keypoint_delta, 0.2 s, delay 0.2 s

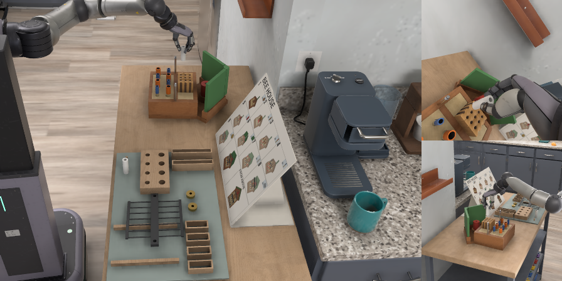R -49 859 1520, 2 100 3, 98 -3 19, 10, tips 12 27 104, 18 50 106, 4 50 105, -10 44 102. Base. Camera 1897, 4 65 76, 100 -6 0

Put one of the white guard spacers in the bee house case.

R468508553511500502491500497t501513496i499491497m500496498r500500500 B500500500
